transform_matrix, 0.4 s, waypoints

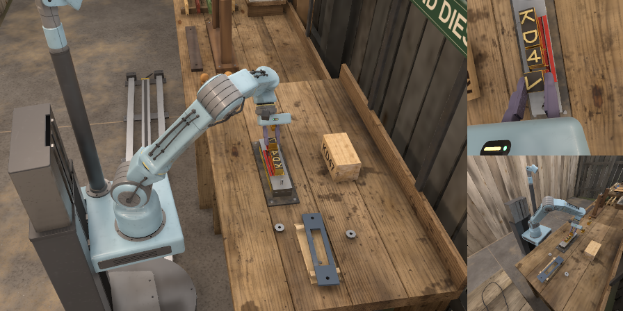R 509 48 85, -9 -63 -77, -99 13 1, 26. Base. Camera 82 -1012 1084, 21 70 -68, 96 -28 0
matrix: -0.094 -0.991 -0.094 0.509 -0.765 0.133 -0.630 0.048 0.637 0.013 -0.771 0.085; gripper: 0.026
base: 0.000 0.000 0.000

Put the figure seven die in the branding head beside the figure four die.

matrix: -0.103 -0.991 -0.081 0.508 -0.803 0.131 -0.582 0.040 0.588 0.005 -0.809 0.080; gripper: 0.000
